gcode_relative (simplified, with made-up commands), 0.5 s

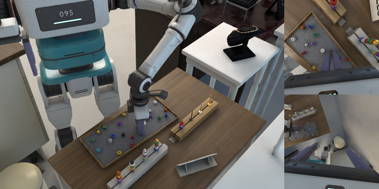R 426 -200 384, 0 0 -100, 0 -100 0, 128. L 453 180 19, 0 1 -100, 99 -17 0, 11. Camera 1153 -35 966, -66 21 -72, 30 95 0

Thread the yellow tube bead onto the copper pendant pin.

T2 G91 G1 X5.5 Y16.7 Z35.3 A-0.2 B0.0 C1.5 S7.8
